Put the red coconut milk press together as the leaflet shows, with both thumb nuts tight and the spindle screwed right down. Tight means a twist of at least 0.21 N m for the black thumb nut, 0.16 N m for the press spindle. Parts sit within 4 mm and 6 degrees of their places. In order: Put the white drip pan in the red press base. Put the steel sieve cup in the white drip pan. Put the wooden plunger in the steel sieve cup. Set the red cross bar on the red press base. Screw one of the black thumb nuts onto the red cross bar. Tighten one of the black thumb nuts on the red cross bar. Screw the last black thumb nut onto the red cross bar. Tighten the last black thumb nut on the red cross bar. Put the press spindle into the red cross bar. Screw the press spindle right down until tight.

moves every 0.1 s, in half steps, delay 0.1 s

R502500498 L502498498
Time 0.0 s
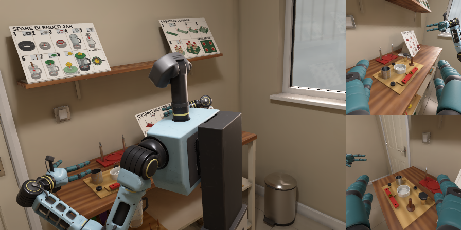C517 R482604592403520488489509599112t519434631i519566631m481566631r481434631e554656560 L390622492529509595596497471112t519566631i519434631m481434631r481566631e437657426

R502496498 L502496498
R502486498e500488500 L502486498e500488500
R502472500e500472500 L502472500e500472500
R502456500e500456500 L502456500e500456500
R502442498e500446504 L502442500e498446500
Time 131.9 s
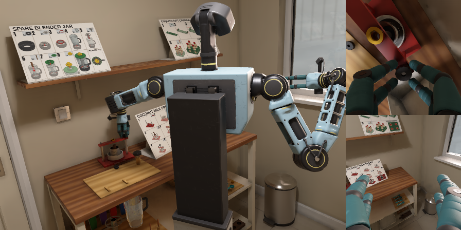C517 R634564540476520595597509522112t519434631i519566631m481566631r481434631e612616464 L412646644500600500494500600018t519517631i519483631m481482631r481517631e424577570

L500498498500356500500
L502498498500356500500e508518499
L502498496500356500500
L502500496500356500500
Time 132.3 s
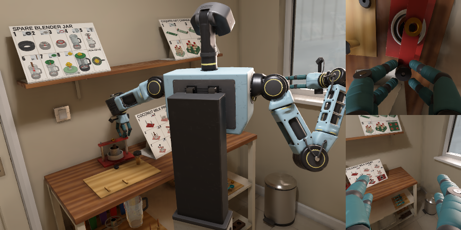C517 R634564540476520595597509522112t519434631i519566631m481566631r481434631e612616465 L412646644500600500424500565018t519517631i519483631m481483631r481517631e425580569

L502502498500356500500
L500502498500380500500
L502500498500422500500
L500500498500462500500
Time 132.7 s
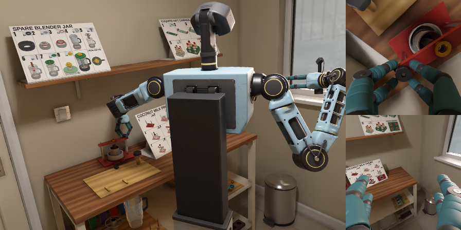C517 R634564540476520595597509522112t519434631i519566631m481566631r481434631e612616464 L412647644500600500400500497018t519517631i519483631m481483631r481517631e426582569

hold
hold
hold
L502498496500502500500t500495500i500504500m500505500r500496500
L502496496500504500500
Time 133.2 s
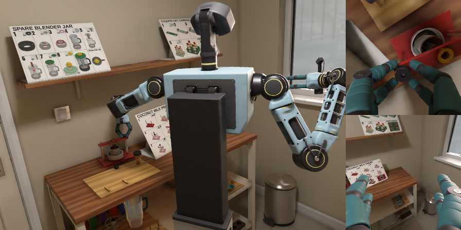C517 R634564540476520595597509522112t519434631i519566631m481566631r481434631e612616464 L412647644500600500401500486018t519517631i519483631m481483631r481517631e426583569

L500496498500506500500t500495500i500505500m500505500
L500496498500516500500t500495500i500505500m500505500r500496500
L500498498500554500500t500495500i500505500m500506500r500496500
L500498498500594500500t500495500i500505500m500506500r500496500e498494500
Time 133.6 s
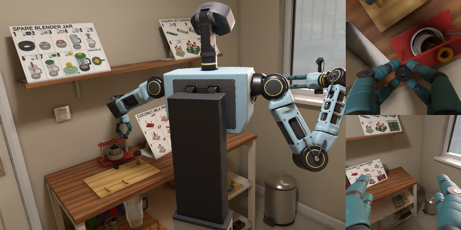C517 R634564540476520595597509522112t519434631i519566631m481566631r481434631e612616464 L412647644500600500401500490008t519512631i519488631m481487631r481513631e426583569

L500498496500608500500t500495500i500505500m500506499r500496500
L502498496500598500500t500495500i500501500m500506499r500496500
L500500496500582500500t500498499i500503499m500505498r500498499
L500500496500574500500t500495497i500507497m500509496r500493497
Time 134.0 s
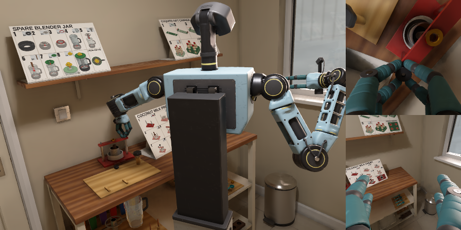C517 R635564540476520595597509522112t519434631i519566631m481566631r481434631e612616464 L412647644500600500408500539001t519508632i519491632m481490632r481511631e425581569

L500498496500572500500t499492495i500512494m500514493r500489494
L500498496500572500500i500513494m500515493r500488494
L500498498502572500500
L500496498502570500500m500513494
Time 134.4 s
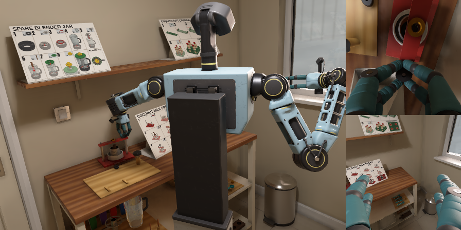C517 R635564540476520595597509522112t519434631i519566631m481566631r481434631e612616464 L412647644500600499432501573000t519506630i519492630m481493631r481509630e425580570

L500496498502570500500
L500496498500570500500t499495498i500510496m500510496r500491497e500498500
L500496498500570500500t499494497i500511495m500511495r500490496
L500496498500570500500i500510495m500510495r500491496
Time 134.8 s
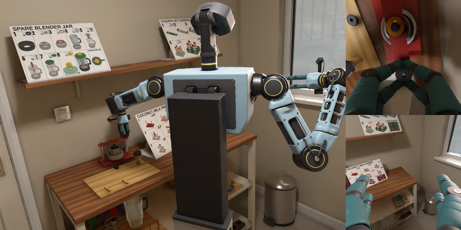C517 R634564540476520595597509522112t519434631i519566631m481566631r481434631e612616464 L412647644500600500465500594000t519506630i519493630m481494631r481509630e424579570

L500496498500570500500t499496498i500508496m500508496r500493497
L500496498502572500500
L500496498502572500500
L500496496502572500500t500495498m500509496
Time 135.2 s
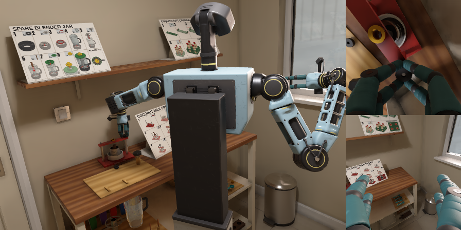C517 R634564540476520595597509522112t519434631i519566631m481566631r481434631e612616465 L412647644500600499504501600000t519506630i519492630m481493631r481509630e424578570

L502496498500570500500t500494498i500510496m500510495r500491496
L502496498500570500500t499495498i500508497m500508496r500493497
L502496498500570500500
L502496498500570500500m500508496e502502500
